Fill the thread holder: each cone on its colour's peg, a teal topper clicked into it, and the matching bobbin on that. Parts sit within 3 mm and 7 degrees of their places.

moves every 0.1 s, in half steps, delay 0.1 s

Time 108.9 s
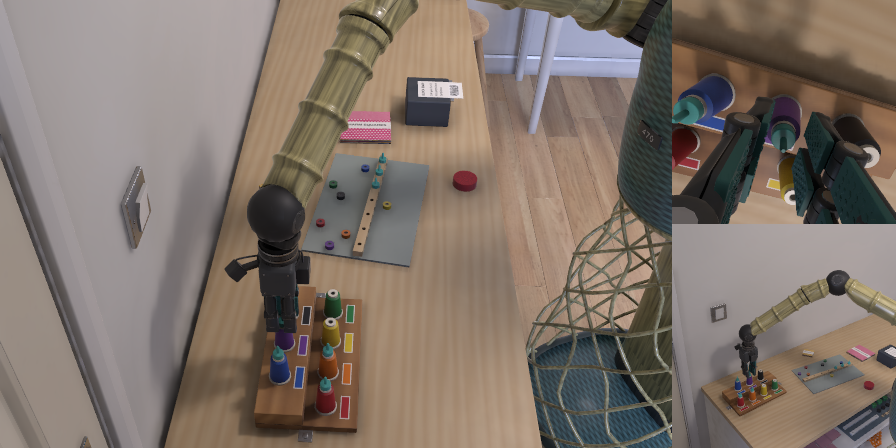C541 R478740462500600500506500600027e536620548

R503454506
R516452536
R528468570e503446567
R532486590e501448581
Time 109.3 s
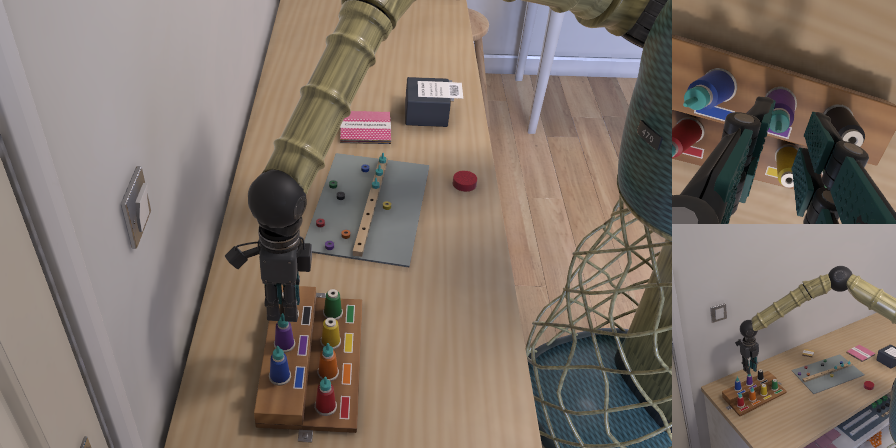C541 R481732467500600500506500600027e537611556

R535502599500500498503e501456579
R539512599e504460575
R539516599e506464573
R537516601e508468571
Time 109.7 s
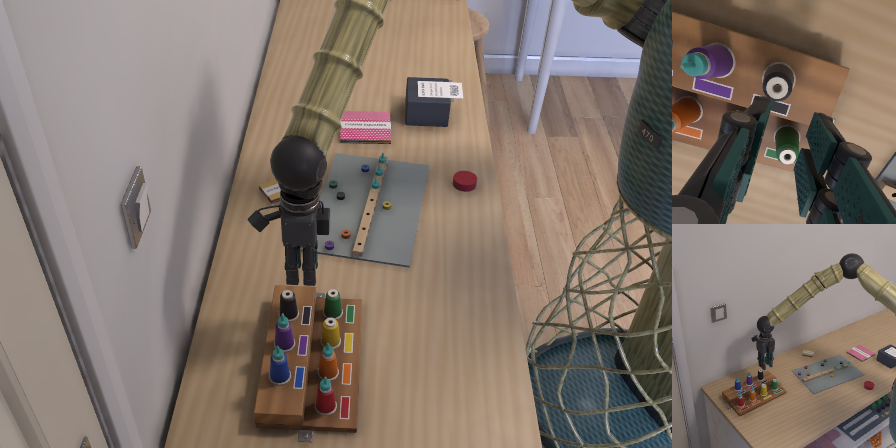C541 R488733487500600500506500600030e538601572

R537516601e510472572
R537516599e510474570
R539516599e513474568
R539516597e515476566
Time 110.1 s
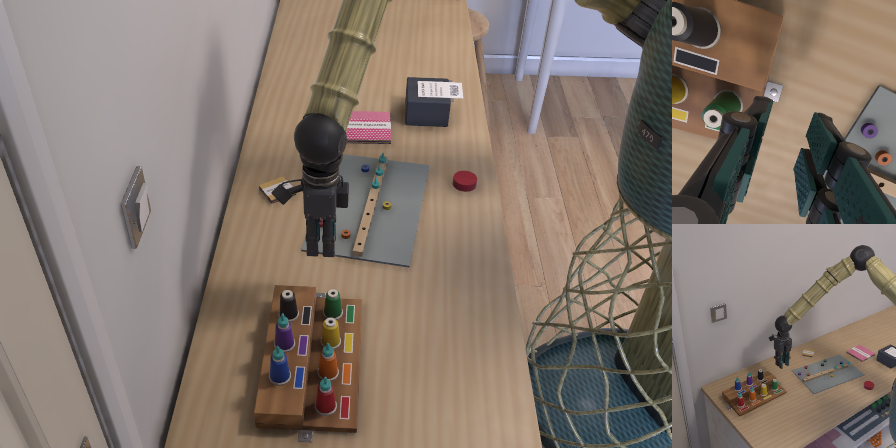C541 R496737509500600500506500600030e541595588

R537514597e517478566
R537514599e517480564
R537516601e519482565
R537516599e519484563
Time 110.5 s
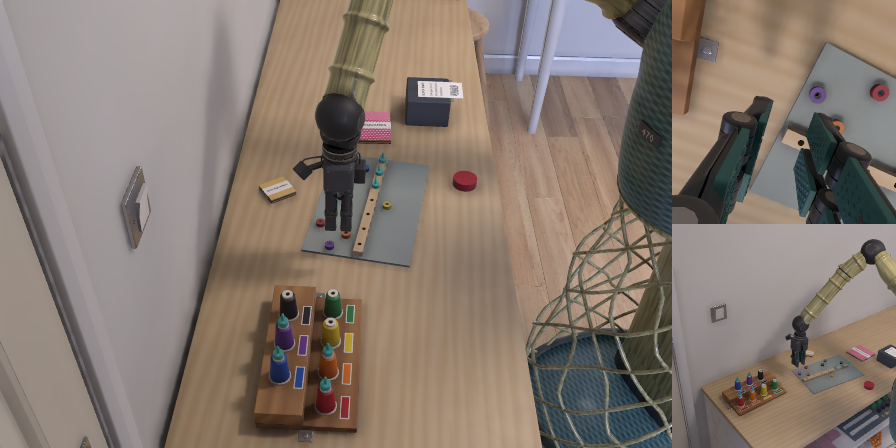C541 R505740531500600500506500600030e545590602

R537516599e519486561
R537516599e521486561
R537516597e523490561
R538516597e524490559
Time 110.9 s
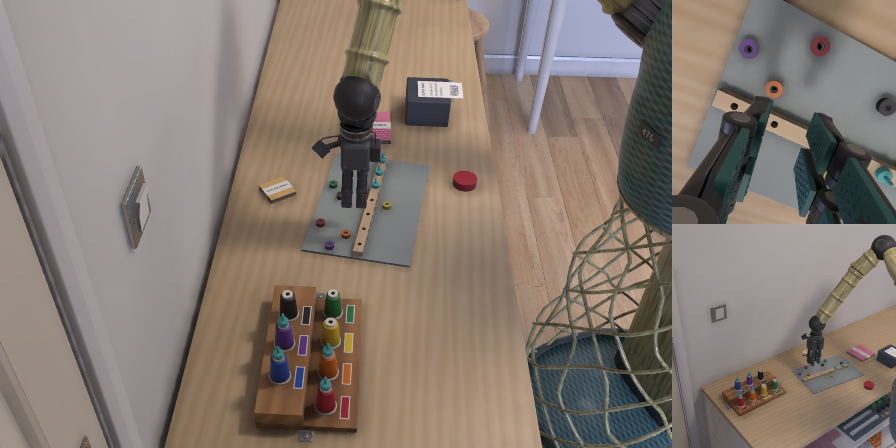C541 R512743550500600500506500600030e548588612

R538518597e524492557
R536520593e522494553
R533522586e519498544
R527526567e511502529
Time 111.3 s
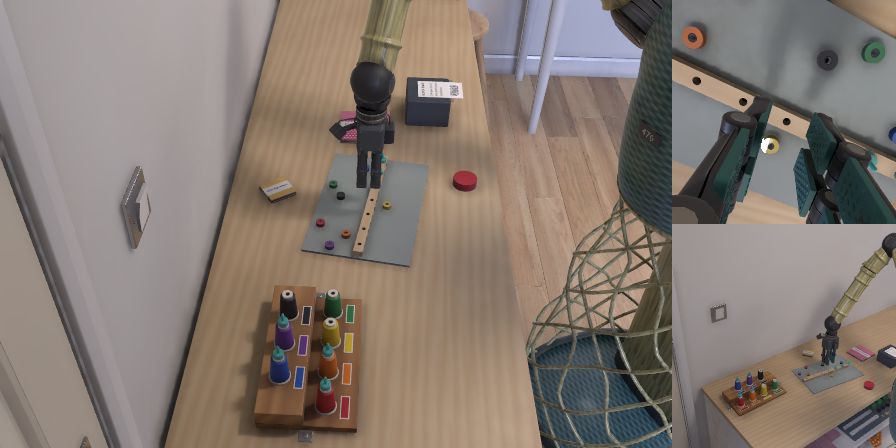C541 R520747570500600499506501600030e553587625

R517526546e502506514
R509516523e498504504
Re498500498
hold
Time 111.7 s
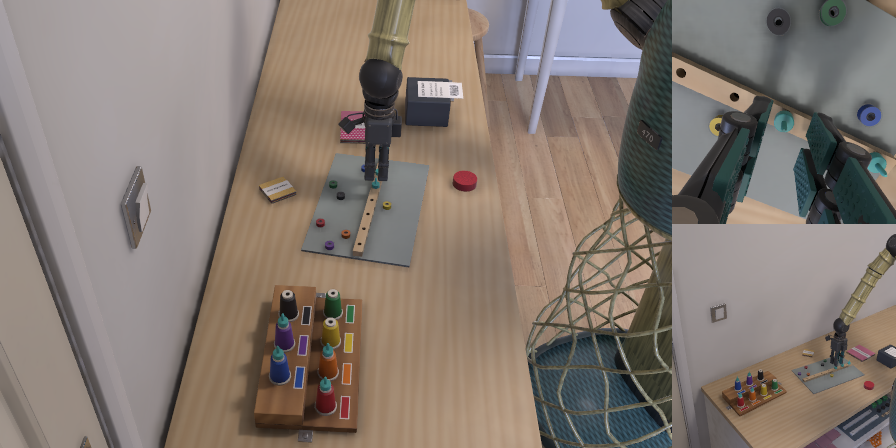C541 R524752582500600500506500600030e555588630

hold
R498512498
R498528498502500502500e481512476
R500532498e479516473
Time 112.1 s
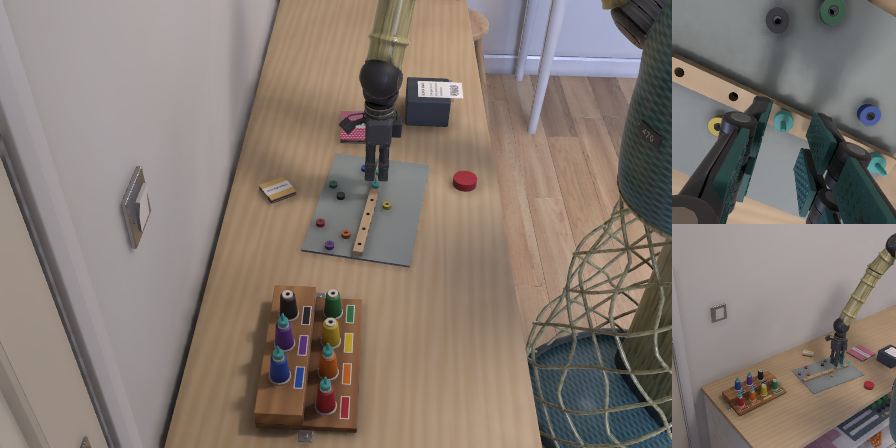C541 R524754581500600500506500600030e553589627

R500528498e482514478
R500520498
R502512500
R500504500
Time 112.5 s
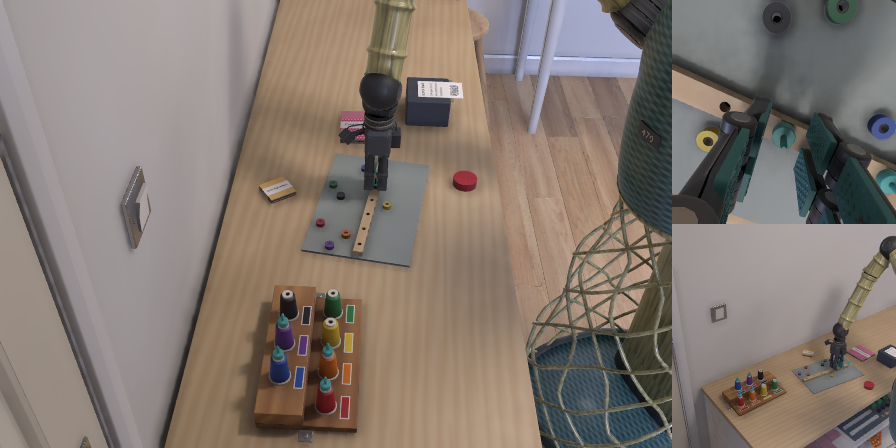C541 R524759581500600501506499600030e550591624

hold
R500500498500500500470
hold
hold
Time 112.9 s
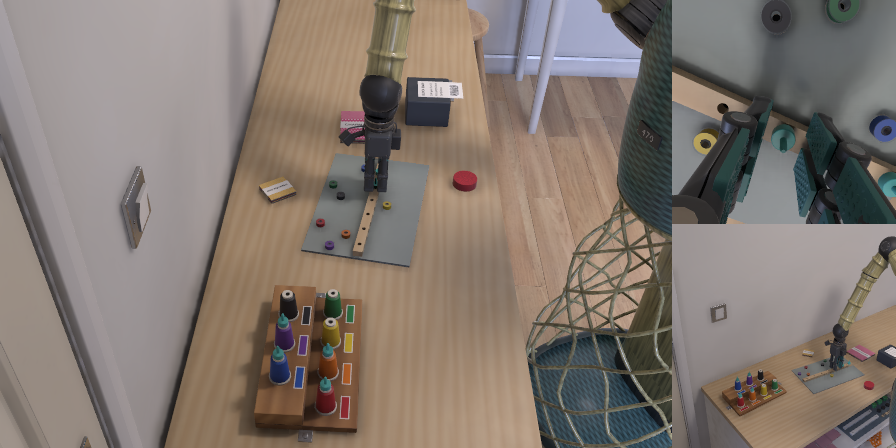C541 R524760581500600501506499600018e549592624

hold
hold
hold
R502474500
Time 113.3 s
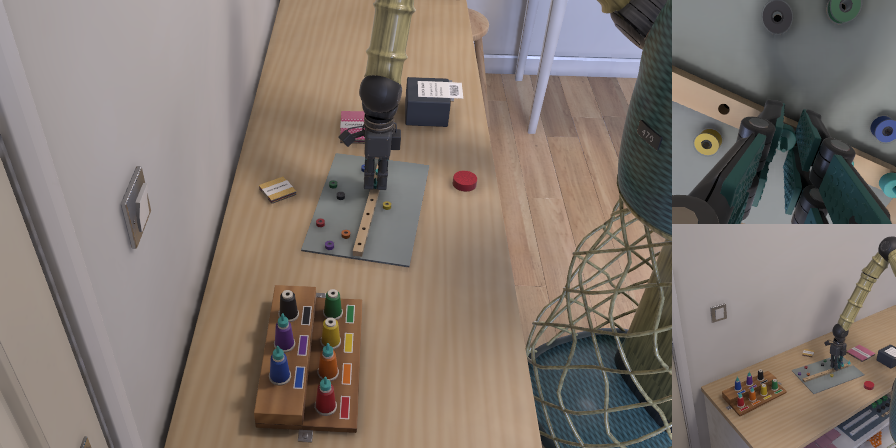C541 R524760581500600501506499600013e549592624

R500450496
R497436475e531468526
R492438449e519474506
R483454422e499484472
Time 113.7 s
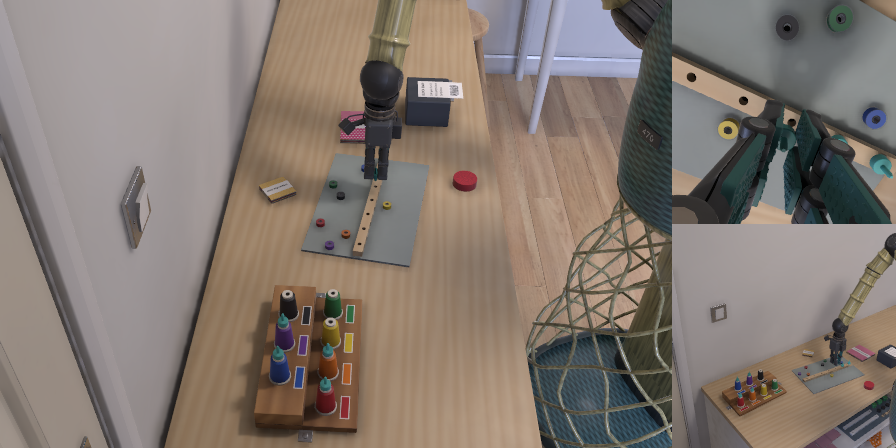C541 R523748576499600501506499600013e555585627

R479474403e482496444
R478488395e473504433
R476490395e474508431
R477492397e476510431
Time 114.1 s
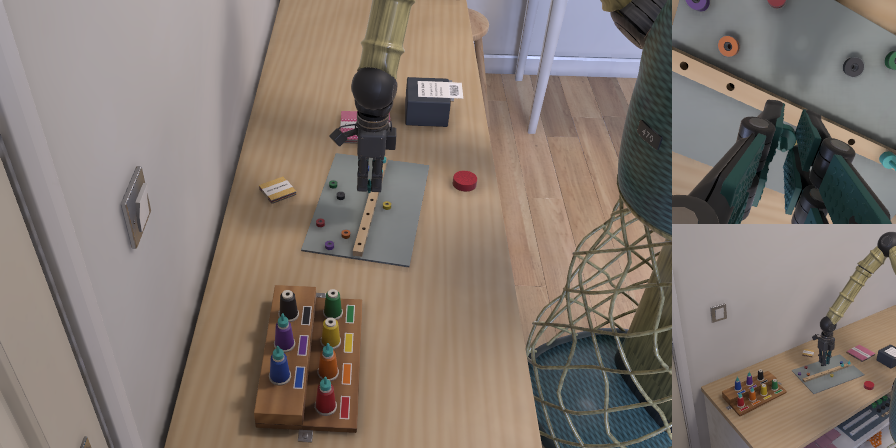C541 R518744557500600502506498600013e552585617

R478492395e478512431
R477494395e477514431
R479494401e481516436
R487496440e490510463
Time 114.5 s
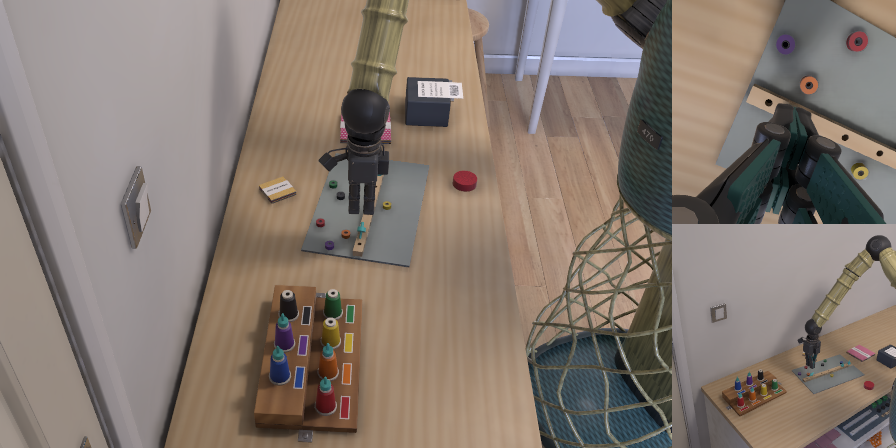C541 R513742532500600501506499600000e545588598

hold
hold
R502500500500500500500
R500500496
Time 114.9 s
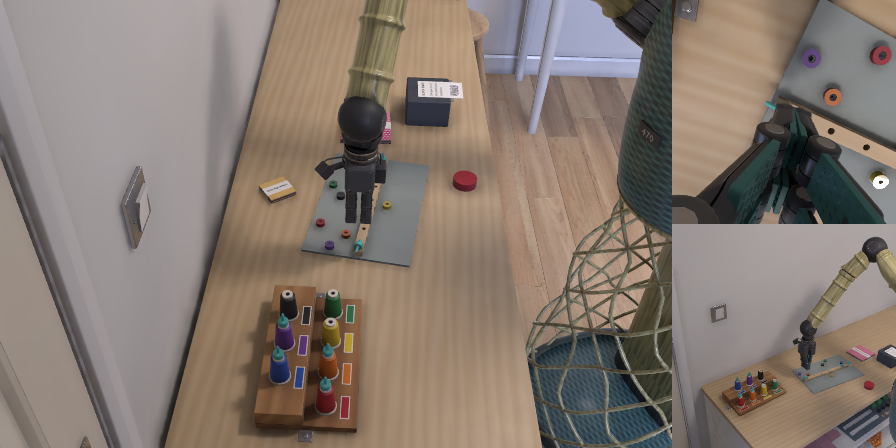C541 R512742530500600501506499600000e545589596

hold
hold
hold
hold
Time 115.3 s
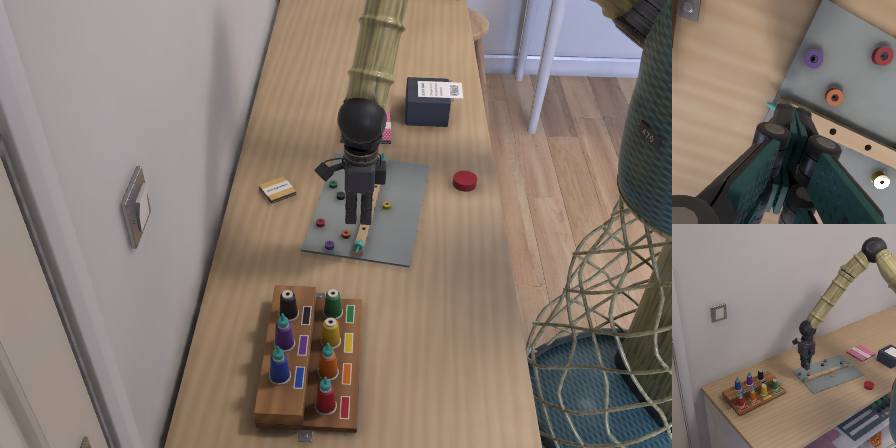C541 R512742529500600501506499600000e545589595

R500500500500500500530
hold
hold
hold
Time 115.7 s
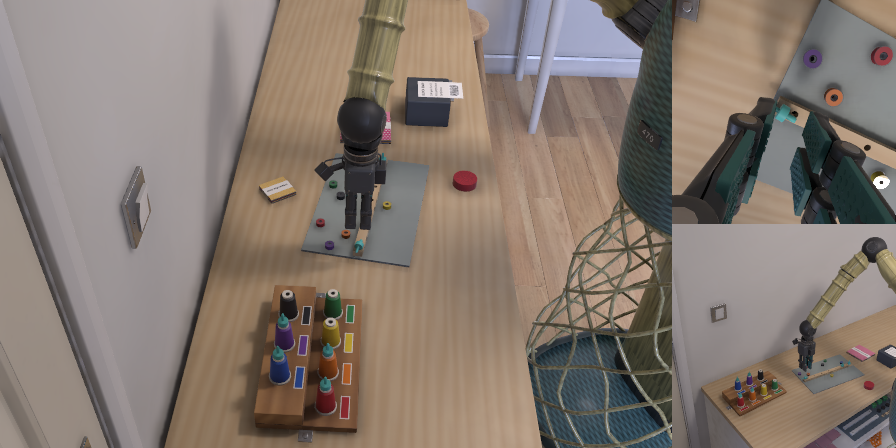C541 R512742530500600501506499600031e545589596

hold
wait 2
R500492500
R500480498
R502458498
